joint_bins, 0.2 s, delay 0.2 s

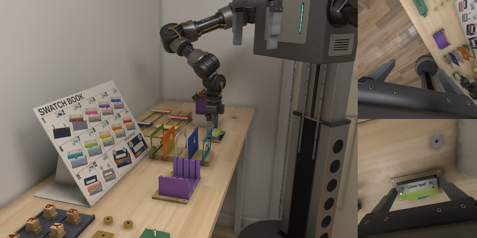R joints 73 21 -120 121 -66 -32 51, 322 -171 31, 0 0 -100, -69 -73 0, 110. L joints 135 32 -133 90 -75 37 138, 551 350 440, 0 0 -100, 0 -100 0, 110. Torso joints 857. Base. Camera 1027 947 494, -42 -86 -30, -90 44 0

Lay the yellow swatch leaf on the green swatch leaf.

138 133 130 138 123 135 124 254 128 128 128 128 128 128 128 255 128 128 128 128
